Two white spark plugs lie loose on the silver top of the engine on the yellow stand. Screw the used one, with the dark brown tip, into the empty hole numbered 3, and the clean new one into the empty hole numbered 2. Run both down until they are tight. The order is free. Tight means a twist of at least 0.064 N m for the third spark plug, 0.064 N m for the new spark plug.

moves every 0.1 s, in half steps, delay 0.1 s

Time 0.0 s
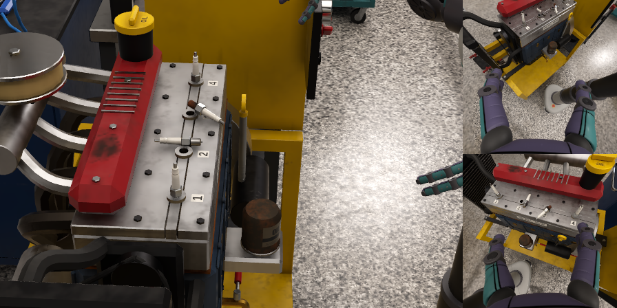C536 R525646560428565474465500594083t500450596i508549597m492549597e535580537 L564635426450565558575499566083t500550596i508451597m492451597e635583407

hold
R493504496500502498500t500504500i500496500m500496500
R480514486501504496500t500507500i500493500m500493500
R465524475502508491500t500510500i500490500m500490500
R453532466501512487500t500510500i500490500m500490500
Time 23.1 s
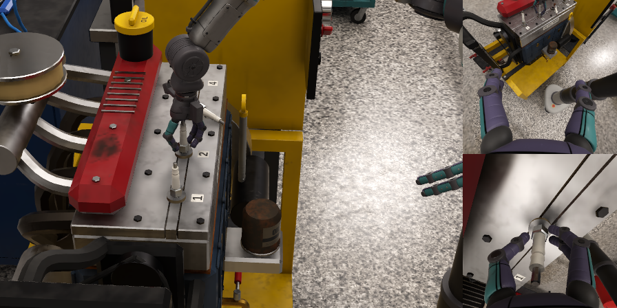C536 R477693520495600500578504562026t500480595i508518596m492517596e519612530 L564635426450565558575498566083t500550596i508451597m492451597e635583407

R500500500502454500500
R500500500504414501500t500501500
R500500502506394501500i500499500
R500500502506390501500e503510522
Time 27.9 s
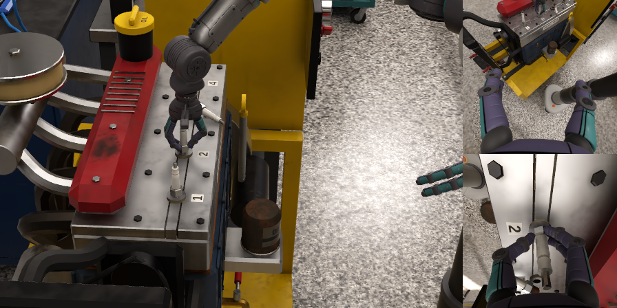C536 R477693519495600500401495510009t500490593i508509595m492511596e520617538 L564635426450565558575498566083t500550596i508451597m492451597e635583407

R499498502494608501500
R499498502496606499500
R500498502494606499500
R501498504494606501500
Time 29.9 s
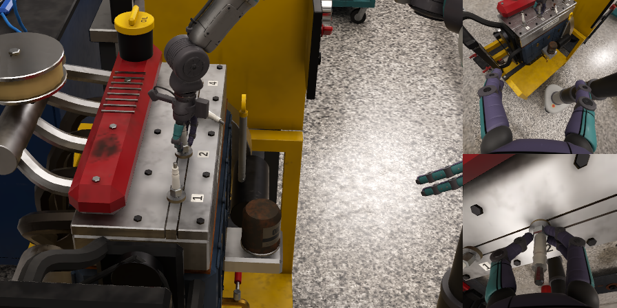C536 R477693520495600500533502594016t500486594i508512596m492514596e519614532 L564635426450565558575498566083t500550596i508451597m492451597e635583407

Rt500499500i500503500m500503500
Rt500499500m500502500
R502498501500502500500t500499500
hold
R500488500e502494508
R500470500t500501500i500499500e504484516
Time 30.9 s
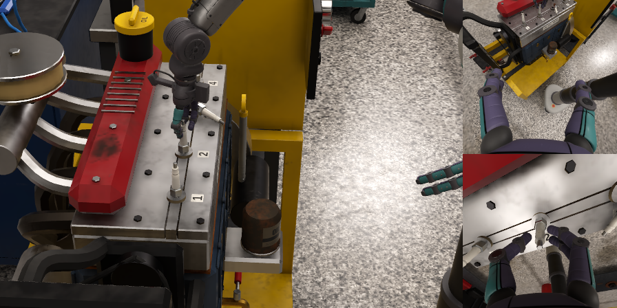C536 R477681520494600500534502594020t500484595i508515596m492516596e522605536 L564635426450565558575499566083t500550596i508451597m492451597e635583407

R500462500500474500500t500501501i500499501m500498501
R500482500504430499500t500507498i500494499m500494499
R500496502506402501500t500501500i500499500m500499500
R500500502506392501500t500505499i500496499m500496499e500514518
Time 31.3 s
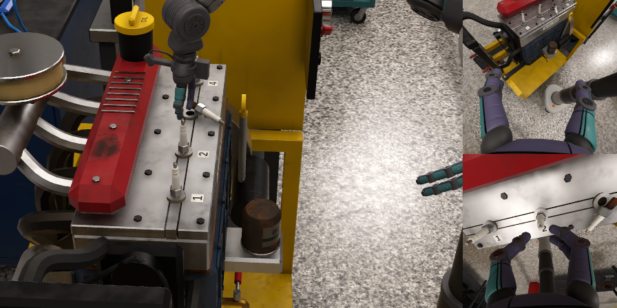C536 R477675520495600500501500600017t500486595i508514596m492514597e523603539 L564635426450565558575498566083t500550596i508451597m492451597e635584407

R502500500506390501500t500499501i500501500m500501500
R500500500506392501500
R500500500506392499500i500501501
R500500500506390499500
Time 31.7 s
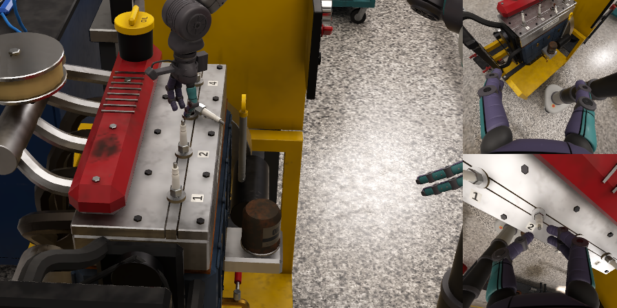C536 R477675520495600500421496561017t500486596i508514596m492514596e523605542 L564635426450565558575498566083t500550596i508451597m492451597e635583407

R500500500504390501500e501514514
R500498500504390501500
R506500507506410501500
R515504519509444504500
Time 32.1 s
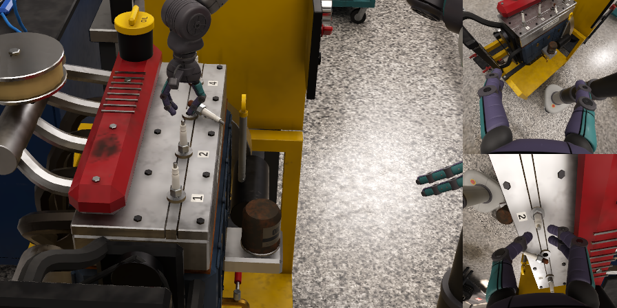C536 R477675520494600500400494494018t500486596i508514597m492515596e524607544 L564635426450565558575498566083t500550596i508451597m492451597e635583407

R521508528510466508500
R524508533509472510500e522506548
R525508535509470510500e525516554
R525508537511470510500e530526557
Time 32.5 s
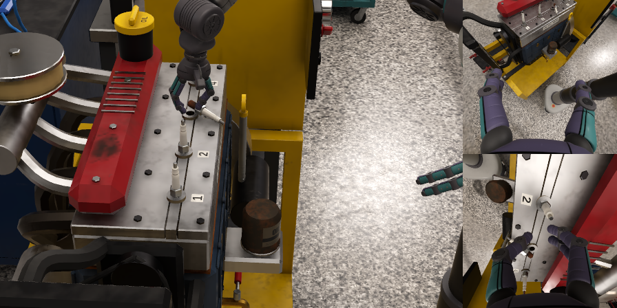C536 R482677527487599505408490463018t500485596i508514597m492515596e528609554 L564635426450565558575499566083t500550596i508451597m492451597e635583407

R525510535511470510500e530520548
R526512531511470510500e520488524
R526510531511470510500e513450501
R525508537511470510500e510438489
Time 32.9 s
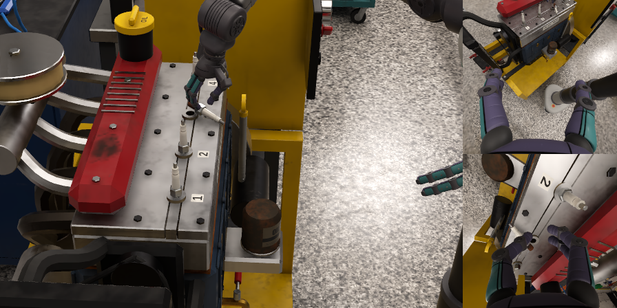C536 R487679533479597508418487444018t500485596i508514597m492515596e533606560 L564635426450565558575499566083t500550596i508451597m492451597e635583407

R526508539511472510500e509446486
R525510537511472510500e507454484
R525510535511472510500e505464485
R524508531508474508500e505474488
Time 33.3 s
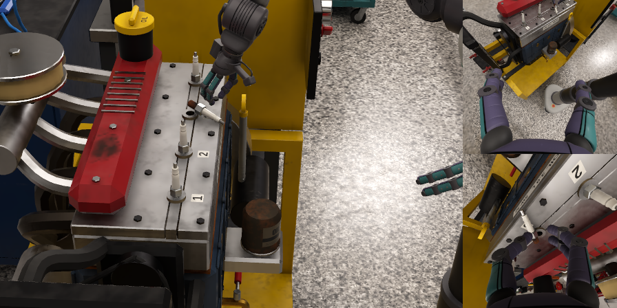C536 R493681542468594510436486425018t500485596i508514597m492515596e534596557 L564635426450565558575499566083t500550596i508451597m492451597e635583407

R517506521505480505500e505486497
R509502510e502494500
hold
hold
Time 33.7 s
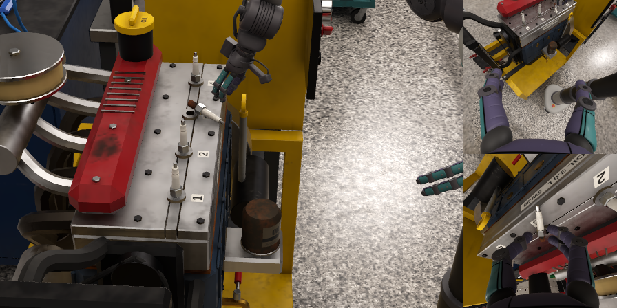C536 R495682545465593509443487419018t500485596i508514597m492515596e535594556 L564635426450565558575499566083t500550596i508451597m492451597e635583407

hold
hold
R491514504502498501500e490512494
R481528508502496501500e481524490
R474540510502496500500e474534486
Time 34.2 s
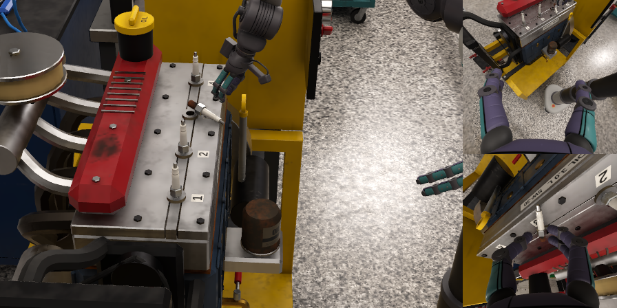C536 R493685546465593510444488418018t500485596i508514597m492515596e533597555 L564635426450565558575499566083t500550596i508451597m492451597e635583407

R470548511502496500500e475544489
R476544510e484546500
R485534506e490536502
R493518504e497520505
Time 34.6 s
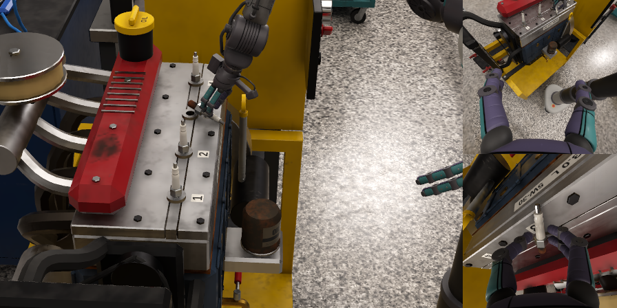C536 R488693548465593510446489417018t500485596i508514597m492515596e529606554 L564635426450565558575498566083t500550596i508451597m492451597e635583407

Re501506504
hold
hold
hold
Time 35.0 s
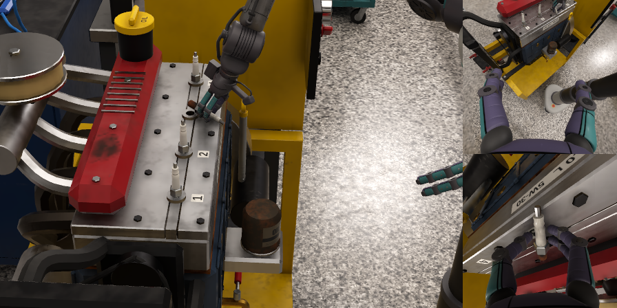C536 R488695548465593510446488417017t500486596i508514597m492515596e529607554 L564635426450565558575499566083t500550596i508451597m492451597e635583407

Rt500502500i500498500m500499500
Rt500505500i500494500m500496500
Rt500505500
Rt500505500i500494500m500496500
Rt500501500i500499499m500495500
Rt500500499i500499499
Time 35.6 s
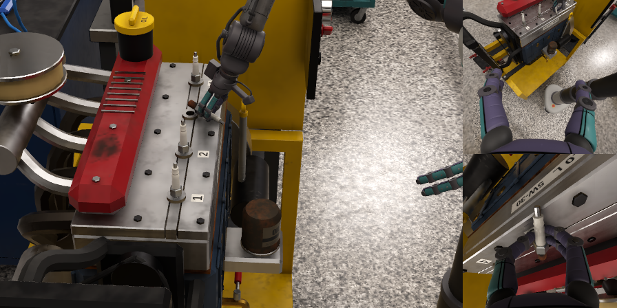C536 R488695548465593510446488417010t500489597i508510598m492512597e529607554 L564635426450565558575499566083t500550596i508451597m492451597e635583407

Rt500503499i500496499m500499500
Rt500510496i500492497m500496498
Rt500516493i500488495m500492496
Rt500518491i500485494m500488495
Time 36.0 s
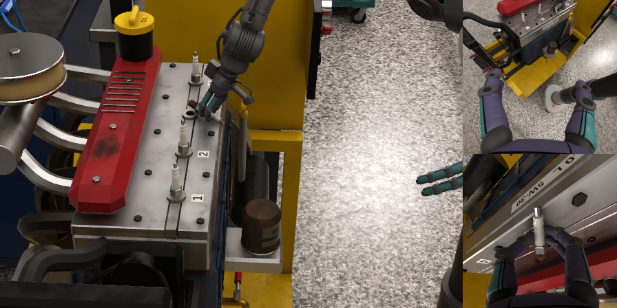C536 R488695548465593510446488417009t500490596i508510597m492510597e529607554 L564635426450565558575499566083t500550596i508451597m492451597e635583407

Rm500488495
hold
Ri500485493
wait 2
R500486500
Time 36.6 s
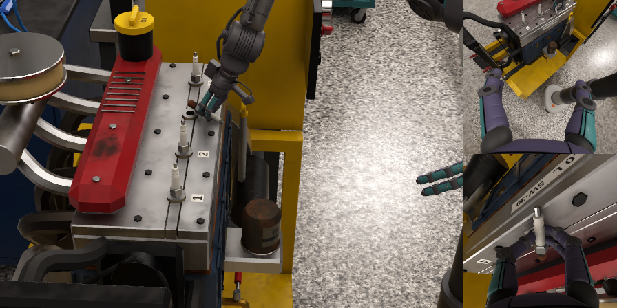C536 R488695548465593510446488417007t500491596i508509597m492510596e529607554 L564635426450565558575499566083t500550596i508451597m492451597e635583407

R500468500
R502452500
R502442500
R500438500
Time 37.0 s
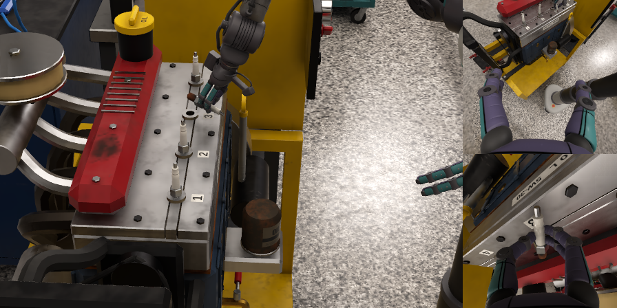C536 R488685548465593510446488417007t500491596i508509597m492510596e529597549 L564635426450565558575499566083t500550596i508451597m492451597e635583407

R500440502e500440420
R502450501e492454397
R500462498498506500500e492476407
R500478498484540504500e496492439
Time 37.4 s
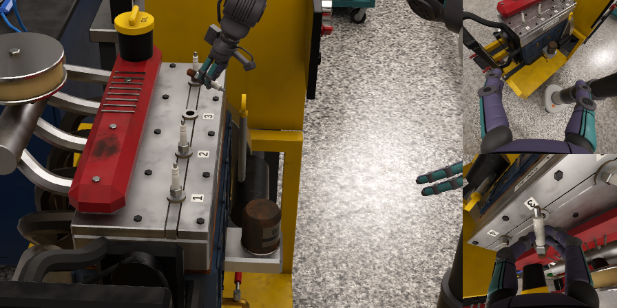C536 R488675549464593510445488417007t500491596i508509597m492510596e528587531 L564635426450565558575499566083t500550596i508451597m492451597e635583407

R502494500469578509500
R500500502463596511500
R500500502462600511500
R500498500462598511500
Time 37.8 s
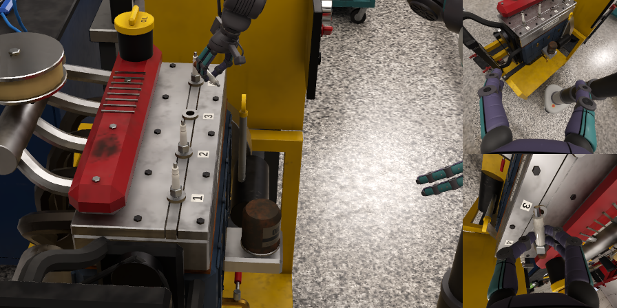C536 R488674549464593510411470465007t500491596i508509597m492510596e527588525 L564635426450565558575499566083t500550596i508451597m492451597e635583407

R500498500461598509500
R500500500461600509500
R500500500462600511500e500500498
R502500500462598511500
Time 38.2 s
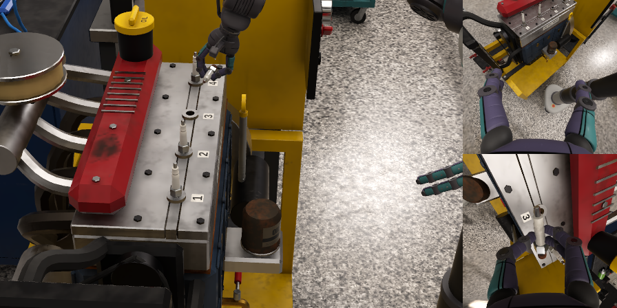C536 R488674548464593510417464543007t500491596i508509597m492510596e527588523 L564635426450565558575499566083t500550596i508451597m492451597e635583407

R500500500464592513500
R498502500471564517500
R496504501483532525500
R495504503488516529500
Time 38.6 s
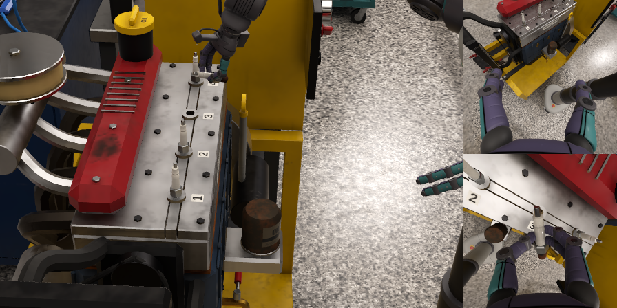C536 R487674548459591508459473587007t500491596i508509597m492510596e527589523 L564635426450565558575498566083t500550596i508451597m492451597e635583407

R493504504491514533500
R492504502491516533500
R494506501489516533500
R495506503489514531500
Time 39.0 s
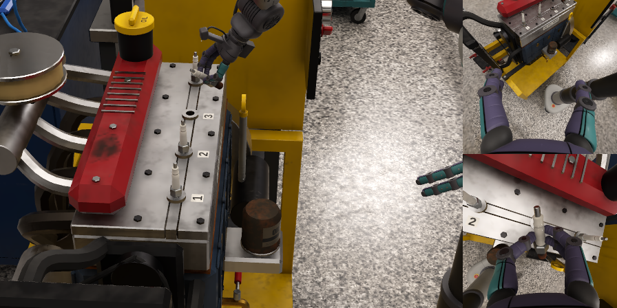C536 R485675549439579509476471593007t500491596i508509597m492510596e524596517 L564635426450565558575498566083t500550596i508451597m492451597e635583407

R493506504489514531500
R493506504489516533500
R495504503489516533500
R494504501489516531500e491532504
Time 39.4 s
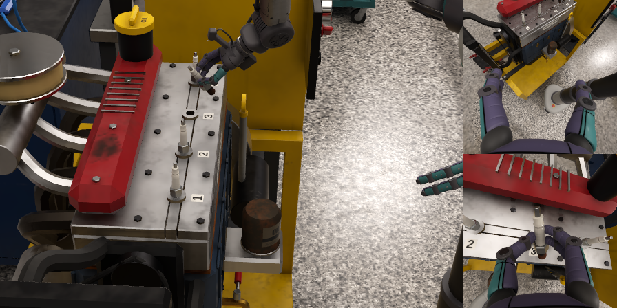C536 R484676550423562511493475597007t500491596i508509597m492510596e521602518 L564635426450565558575498566083t500550596i508451597m492451597e635583407

R492506502489514531500
R492506502489514533500
R492506502489516533500
R492506502489516531500
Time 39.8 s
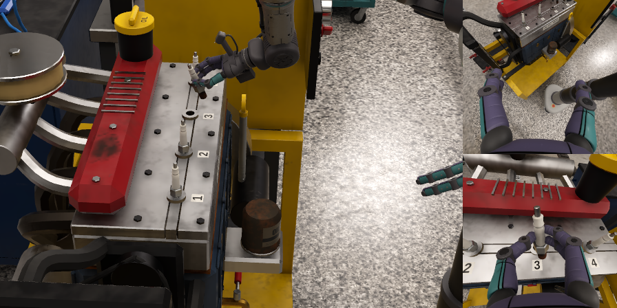C536 R482677550411543516510483598007t500491596i508509597m492510596e519609521 L564635426450565558575498566083t500550596i508451597m492451597e635583407

R492506502489514531500
R492506502489514531500
R492506502489514531500
R496504501493510522500
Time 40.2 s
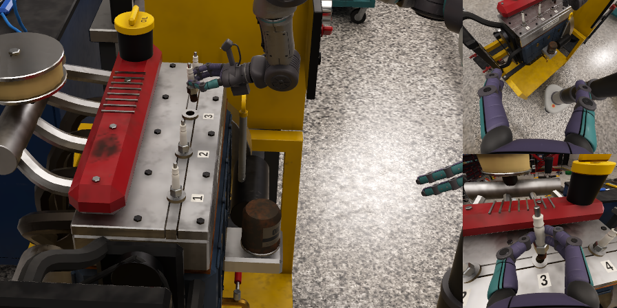C536 R480678551405522524523495597007t500491596i508509597m492510596e519617525 L564635426450565558575498566083t500550596i508451597m492451597e635583407

hold
R500500500
hold
hold
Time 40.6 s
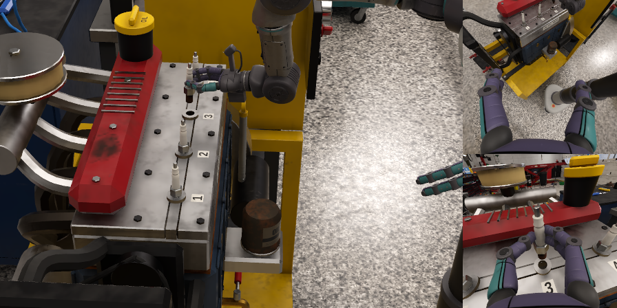C536 R480679551405516526527499596007t500491596i508509597m492510596e519618525 L564635426450565558575498566083t500550596i508451597m492451597e635583407

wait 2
R500506500500500498500
R500514500499500496500
R500518500497500495500
R500518500497500495500
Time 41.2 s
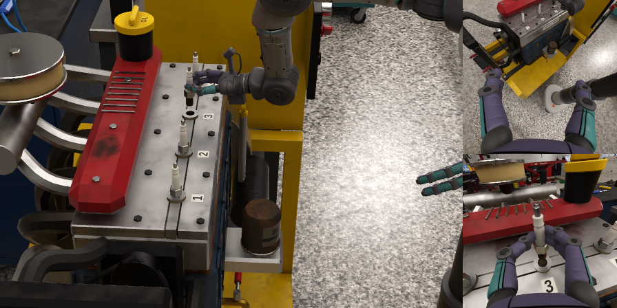C536 R479681551405519526527499596007t500491596i508509597m492510596e519620526 L564635426450565558575498566083t500550596i508451597m492451597e635583407

R500516500
R502514500
R500514500t500516492m500488494
R500516500
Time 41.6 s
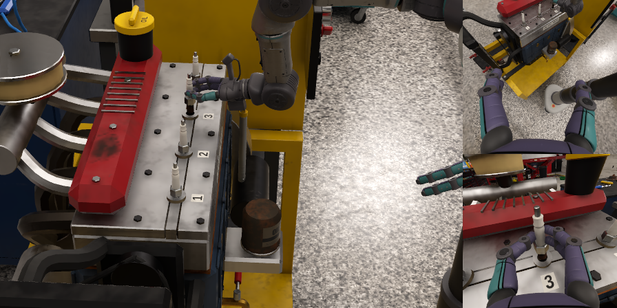C536 R479685551406520526527499596007t500491596i508509597m492510596e519622526 L564635426450565558575498566083t500550596i508451597m492451597e635583407

hold
hold
hold
R500506500
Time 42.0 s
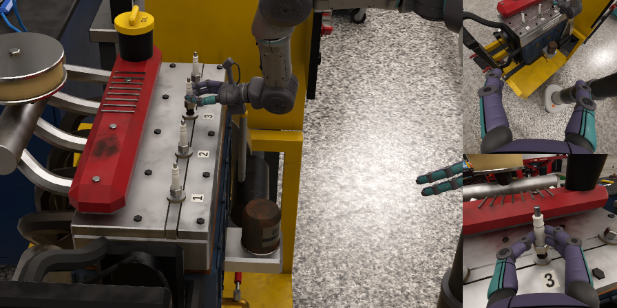C536 R479686551406520526527499596007t500491596i508509597m492510596e519624526 L564635426450565558575498566083t500550596i508451597m492451597e635583407

R500514500
R500514500
R502512500
hold
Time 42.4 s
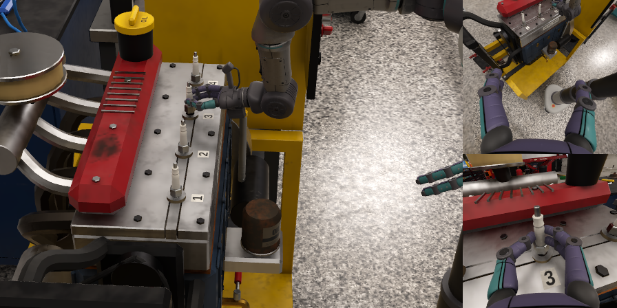C536 R480689551406520526527499596007t500491596i508509597m492510596e519627526 L564635426450565558575499566083t500550596i508451597m492451597e635583407

R500504500t500512494i500489495m500491496
R500502500t500504499i500496499m500497499
R500500500t500499500i500501500m500501500
R500500500500500498500
R500500500499500494500t500499500m500501500e499490494
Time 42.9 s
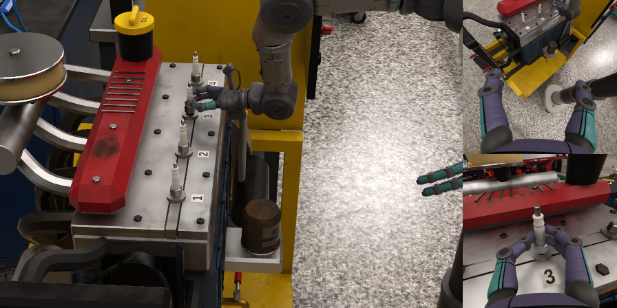C536 R480689551406520526527499596011t500489596i508511598m492511596e519626526 L564635426450565558575498566083t500550596i508451597m492451597e635583407

R498500500495500481500i500501500m500501500e497474497
R498500500491500469500t500497500i500503500m500503500
R498502500489500463500t500493499i500508499m500508500
R498502500491500463500t500493499m500510500
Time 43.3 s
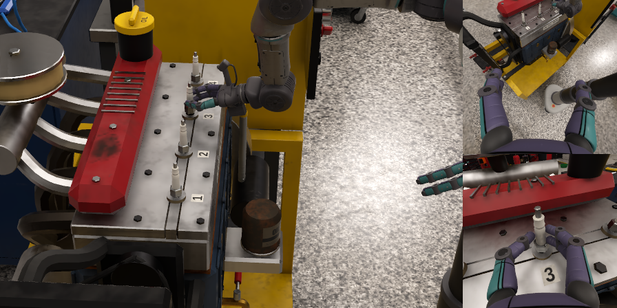C536 R479690551412540525527500596016t500486596i508514597m492514596e519619526 L564635426450565558575499566083t500550596i508451597m492451597e635583407

R498502500491500463500i500505499m500510500
R498502500489500463500t500498500i500502500m500504500
R499502502489500463500m500499500e505462505
R499500502489500463500m500496500
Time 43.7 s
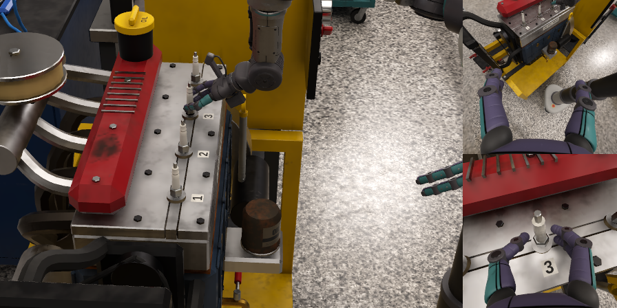C536 R479691551426565520526500596027t500481596i508519597m492522596e519610528 L564635426450565558575498566083t500550596i508451597m492451597e635583407

R498500500491500463500
R498502500491500463500
R499504502489500463500
R498504500489500463500
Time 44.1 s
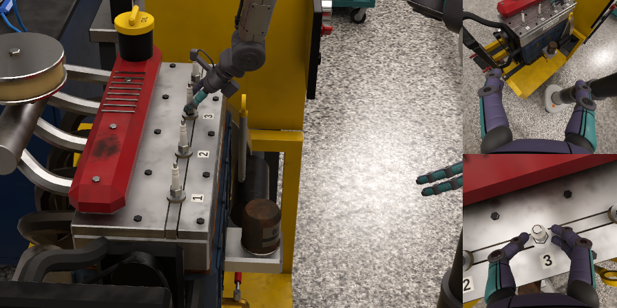C536 R479691551444582516526499597026t500481596i508519597m492518596e521605533 L564635426450565558575498566083t500550596i508451597m492451597e635583407

R498502500491500463500
R498502500491500463500
R498504500489500463500
R498504500489500463500
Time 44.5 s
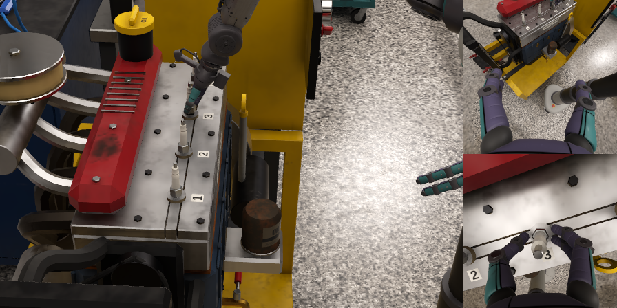C536 R478692551472596508526500597026t500481596i508519597m492518596e523606542 L564635426450565558575498566083t500550596i508451597m492451597e635583407

R499504502491500463500
R499502502492500465500
R500500500493500479500
R502500500
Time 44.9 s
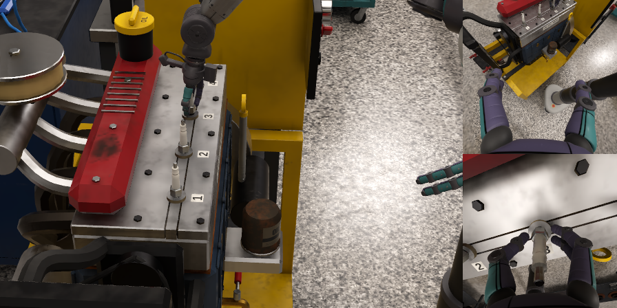C536 R478693551494600502526500597026t500481596i508519597m492518596e522614544 L564635426450565558575498566083t500550596i508451597m492451597e635583407

hold
hold
hold
R500500500502464500500
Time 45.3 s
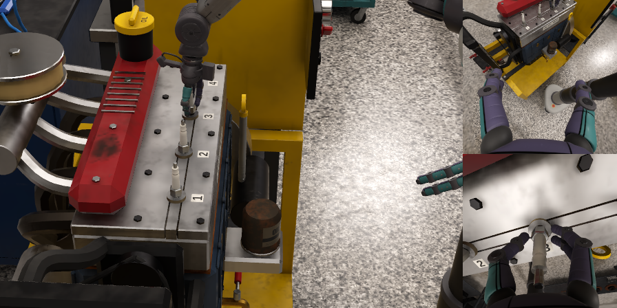C536 R478693551495600501526500597026t500481596i508519597m492518596e523614544 L564635426450565558575498566083t500550596i508451597m492451597e635583407

R500500500504430499500
R500498500506418499500
R500498502506416499500t500501500i500499500
R502500500504416499500t500503499i500497499m500498500
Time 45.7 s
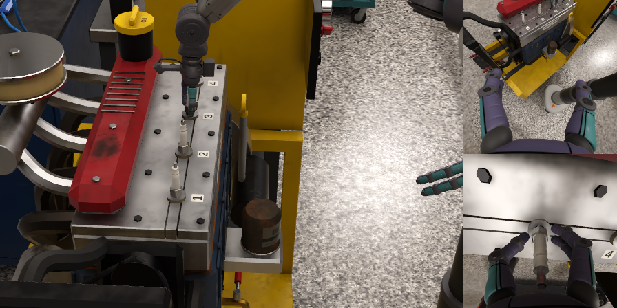C536 R478693551495600502469497595025t500482596i508518597m492518596e523614546 L564635426450565558575498566083t500550596i508451597m492451597e635583407

R502500500504416499500t500501500i500499500m500500501
R500500502504416499500m500499500
R500500500504418499500i500499500m500499500e506510517
R500500500504422499500t500504500i500495500m500495500
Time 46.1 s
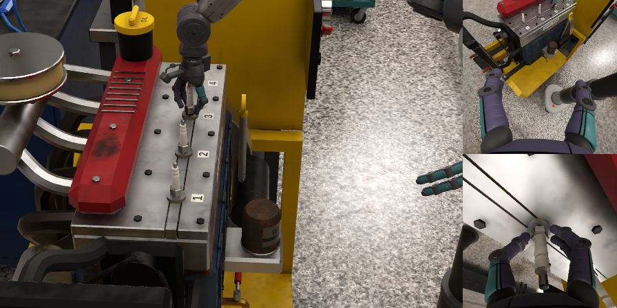C536 R479693551495600501415495552023t500483596i508517597m492517597e525616549 L564635426450565558575498566083t500550596i508451597m492451597e635583407

R500498500504430499500
Rt500504500i500495500m500495500
R502500500500502500500t500501500i500499500m500499500
R500500500498550500500t500514494i500489496m500490496
